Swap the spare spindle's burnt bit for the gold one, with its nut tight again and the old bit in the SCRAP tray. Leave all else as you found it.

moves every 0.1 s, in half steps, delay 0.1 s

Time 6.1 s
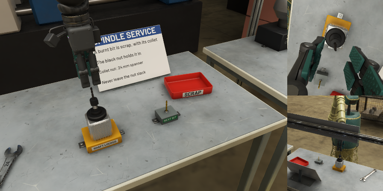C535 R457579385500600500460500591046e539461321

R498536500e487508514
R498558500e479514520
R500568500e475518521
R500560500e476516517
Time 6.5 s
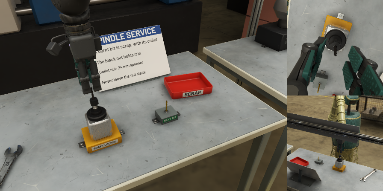C535 R457587385500600500460500591042e537463323

R500542500e483512513
R500528500e488508508
R500522498e491506506
Re495502503
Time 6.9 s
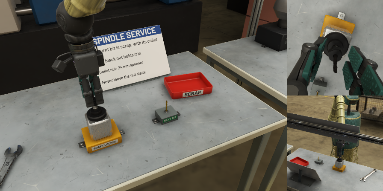C535 R457597385500600500460500591042e532466326

R500502500
hold
R500500500500500500460
R500500500500500500460
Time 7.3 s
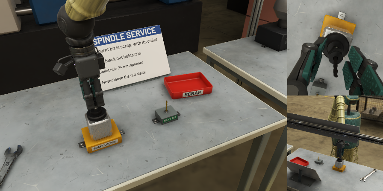C535 R457599385500600500459500591042e532466327

R500500498500500500460
R500498498
hold
hold
hold
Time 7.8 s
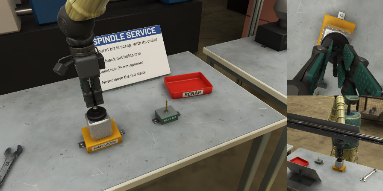C535 R457599385500600500460500591020e532466327

hold
R498498498500474500500
R498498498500444500500
R498498498500418500500e544498564
R498498498500404502500
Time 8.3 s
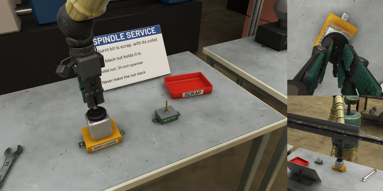C535 R457599385500600500436500577020e534466331

R499498496500396502500
R499498496500394502500
R499498496498394502500e556518593
R499498496498394502500
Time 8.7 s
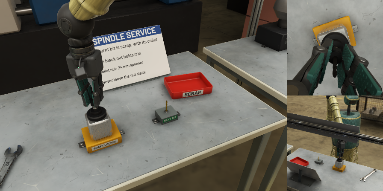C535 R457599385500600501401500511020e544467346

R499498496498394502500
R499496496498394502500e549534590
R499496496498396502500
R499496496498394502500e542544584
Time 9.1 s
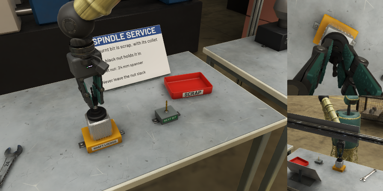C535 R457599385500600501422500437020e554472364

R499496496498394500500
R499496496498396500500e535550577
R499496496498396502500
R499496496498394502500
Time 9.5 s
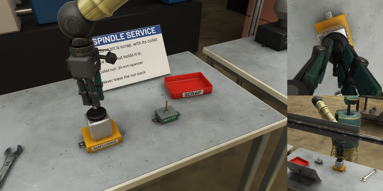C535 R457599385500600501489501401020e562482380

R499496494498394502500e524554562
R499496494498396502500
R499496494498394502500e520554553
R499496494498394500500
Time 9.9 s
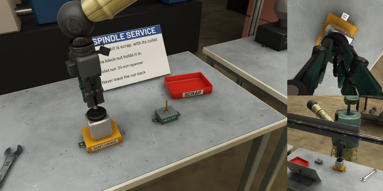C535 R457599385500600500563500422020e567492393

R499496494498394500500e515552544
R499496494498394502500
R499496496498394502500
R499496496500394500500e509546535
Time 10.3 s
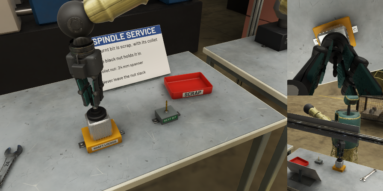C535 R457599385501600500600500490020e569502402

R499494496500394500500
R499494496498396502500
R499494496498396502500e507540526
R499494496500394500500
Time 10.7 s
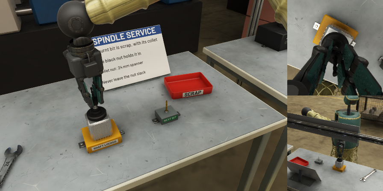C535 R457599385501600501577499564020e571511408

R499494496500394500500e504538521
R499494496500400502500
R499494496500418502500
R499494496500440500500e502520511
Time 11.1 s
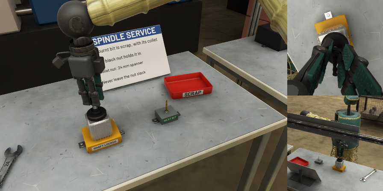C535 R457599385500600501512499599020e572519413

R499494496500466500500
hold
hold
R499494496500500500516
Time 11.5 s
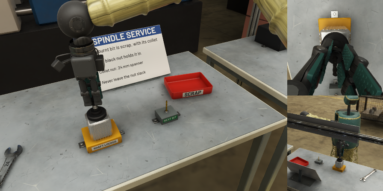C535 R457599385500600501491499600020e572522414

hold
hold
R500500498
R500502500500506500500
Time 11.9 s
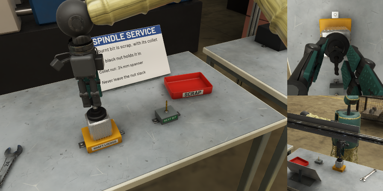C535 R457598385500600501491499600036e572522414

R500502500498532500500
R500500498498560500500
R500498498500584500500e500476488
R500498498500598500500
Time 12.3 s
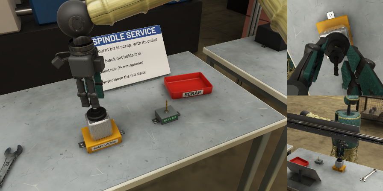C535 R457598385500600500522500598036e572519413

R500500500500602500500e498466481
R500498500500604500500
R500500498500604498500e494464478
R498498498500602498500
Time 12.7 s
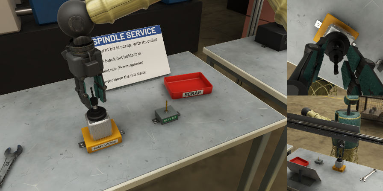C535 R457598385500600500584500554036e571512409

R498498500500602500500e495462474
R500500500500604500500
R502500500500604500500e494460470
R500498500500604500500
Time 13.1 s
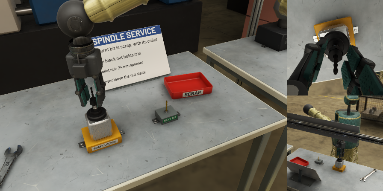C535 R457599385500600500598500479036e570504403

R498500498498604500500
R498498498498604500500e486456460
R500498500500604498500
R500500500500604498500e483454452
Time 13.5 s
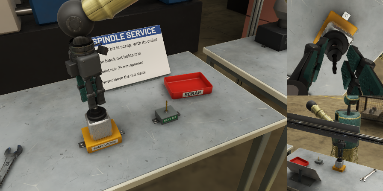C535 R457598385500600499555499416036e567494395

R498498498500604500500
R500498498500602500500e479454445
R500498500500602500500
R500500500500604498500e470456437
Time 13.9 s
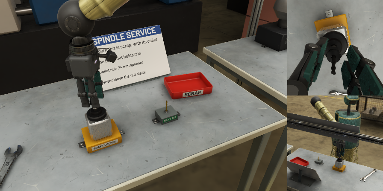C535 R457598385500600500480499402036e563484383

R500500500500604498500
R500500500500602500500
R500500500500602500500e464464427
R500500500500604500500
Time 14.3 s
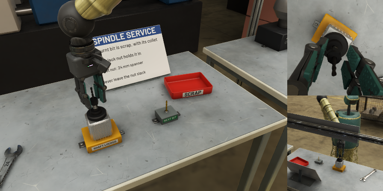C535 R457598385499600500417499445036e556474369

R500500500500604500500
R498498498500602498500e457476424
R498498498500602498500
R500502500500604500500
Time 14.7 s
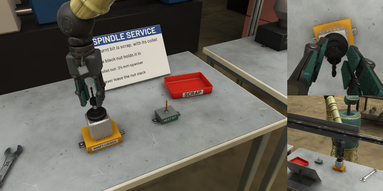C535 R457598385500600500402500520036e547468352

R500502500500604500500
R500498500500602500500e453496423
R500498500500602500500
R502500502500598500500
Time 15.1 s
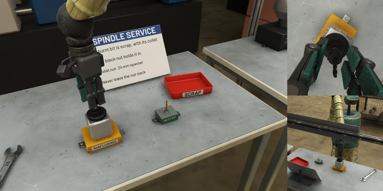C535 R457598385500600500445500583036e537466334

R500500500500574500500
R500500498500546500500e476504466
R502500500500524500500
hold
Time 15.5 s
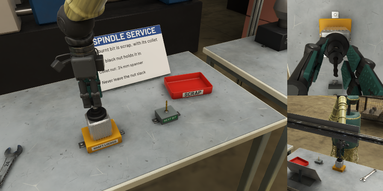C535 R457598385500600500490500600036e528467321

hold
R500500500500498498464
R500500500
R500500500500500500500
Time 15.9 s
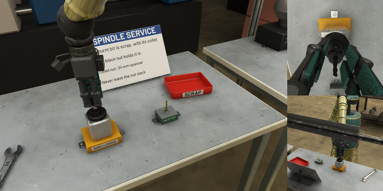C535 R457598385500600500492500600022e528467321

hold
hold
hold
R500500498500474500500
R498500498500444500500e532494543
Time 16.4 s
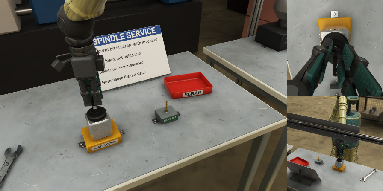C535 R457598385500600500489500599020e527467321

R500500498500420500500
R500500498500404502500
R498500498500398502500e556498585
R498500498500396502500
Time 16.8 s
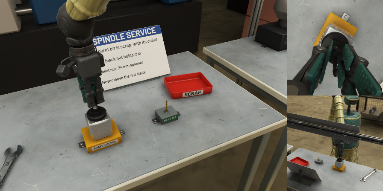C535 R457598385500600501433500574020e535466332

R498500498498396502500
R498500498498396502500e553514591
R498498498498396502500
R498498498498396502500e551528590
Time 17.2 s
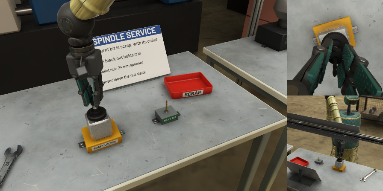C535 R457598385500600501400500506020e546468350

R498498498498396502500
R499498496498396502500e545538587
R499498496498396502500
R499498496498396502500e538544581
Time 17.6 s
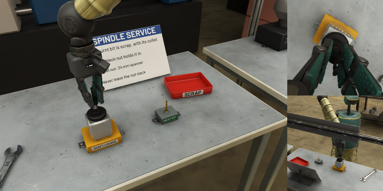C535 R457598385500600501425500434020e556474367

R499498496500396500500
R499498496500398500500e532550572
R499498496498398502500
R499498496498396502500
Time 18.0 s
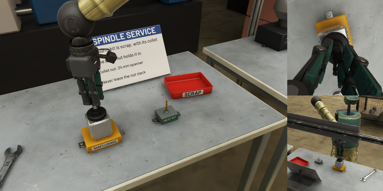C535 R457599385500600501493501400020e563483383

R499498496498396502500
R499498496498396500500e520554553
R499498496498396500500
R499498496498396502500
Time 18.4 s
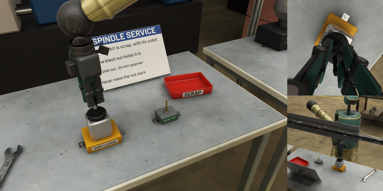C535 R457599385501600500565500424020e567493394

R499498496498396502500e513550544
R498498498498396502500
R498498498498396502500e511546535
R498498498500398500500
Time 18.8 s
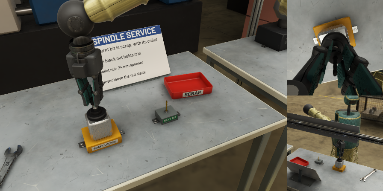C535 R457599385501600500600499493020e570503403

R498498498500398502500e508544530
R498498498500396502500
R498498498500396500500e505540526
R498498498500396502500
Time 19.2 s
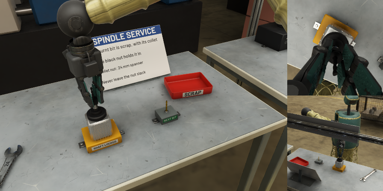C535 R457599385501600500576499565020e571512409

R498498498500396502500
R498498498500400502500e503534517
R498498498500418502500
R498498498500442502500
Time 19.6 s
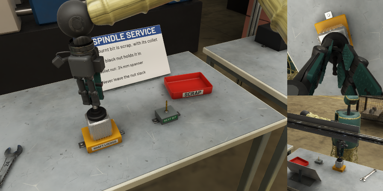C535 R457599385501600501512499599020e572520413

R498498498500468500500
hold
hold
R498500498500500502516
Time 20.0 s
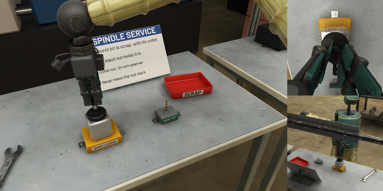C535 R457599385501600501491499600020e572522414

hold
hold
R500500500
R502500500500506500500e500504502
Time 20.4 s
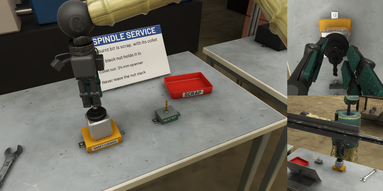C535 R457599385500600500491500600036e572522414

R502500500500532500500e500496498
R500500498498560500500
R498498498498584498500e497474487
R498498498500598498500
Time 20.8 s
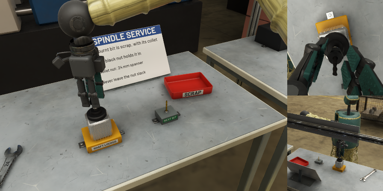C535 R457599385500600500522500598036e572520413

R500500498500602500500e498466481
R500498500500602500500
R500498500500604500500e496466479
R498498498500604500500
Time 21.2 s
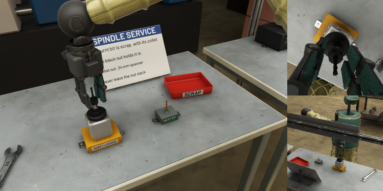C535 R457598385500600500584500554036e571513409

R500500498500604500500e495462474
R500498500500604498500
R500498500498604498500e490460469
R498498498498602500500
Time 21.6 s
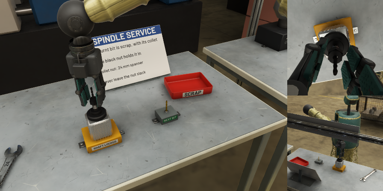C535 R457598385501600500598499479036e570504403

R500500498500602500500e491456465
R500498500500604500500
R500498500500604498500e484454458
R500498498500604498500
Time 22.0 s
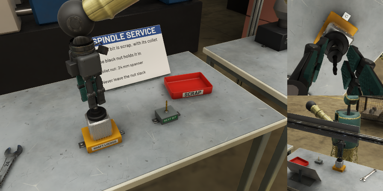C535 R457598385500600499555500416036e568495396

R498500498500604500500e482454449
R500500498500602500500
R500500500500602498500
R500498500500602498500e472454437
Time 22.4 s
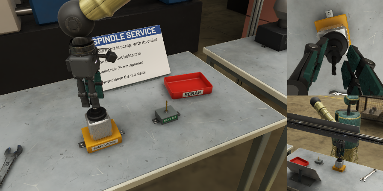C535 R457598385500600500480499402036e564485385

R498498500500604500500
R500500500500604500500e469460432
R500498498500604500500
R500498498500602500500
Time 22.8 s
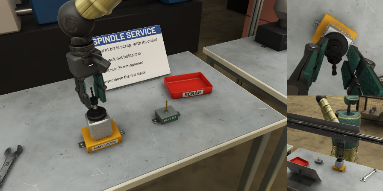C535 R457598385499600500411499454036e555473366

R500500500500602500500e459470424
R500500500500604498500
R500500500500604498500e455480421
R498498500500602500500
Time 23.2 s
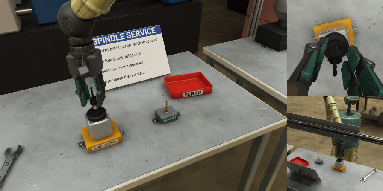C535 R457598385500600500402500520036e548468353

R500500500500602500500
R500500500500604500500
R500500498500602500500e449498420
R500500498500598500500
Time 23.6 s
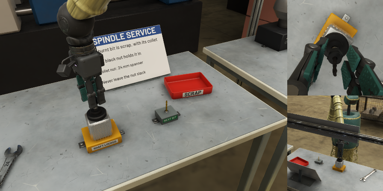C535 R457598385500600500445500584036e537466335

R500500500500574500500
R500500500500548500500
R500498500500522500500e493502486
hold
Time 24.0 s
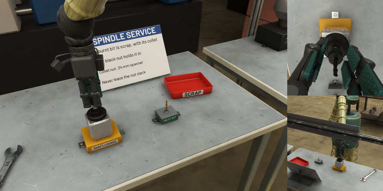C535 R457598385500600500491500600036e529467322

hold
R500500500500500500464
hold
hold
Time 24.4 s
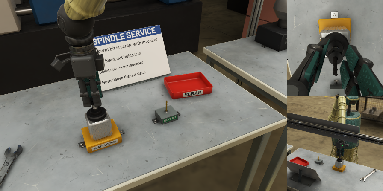C535 R457598385500600500492500600023e529467322

hold
hold
hold
R500500498500474500500
R498500498500444500500
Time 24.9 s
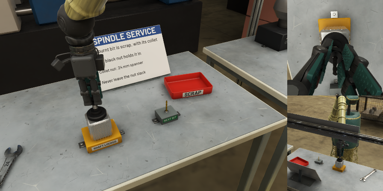C535 R457598385500600500492500600020e529467322

R500500498500420500500e540494563
R498500498500404500500
R498500498500398500500e554502585
R498498498500396502500
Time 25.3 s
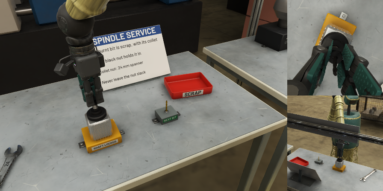C535 R457598385500600501441500581020e537466334

R498498498498394502500
R498498498498396502500
R498498498498396502500e551522590
R498498498498396502500
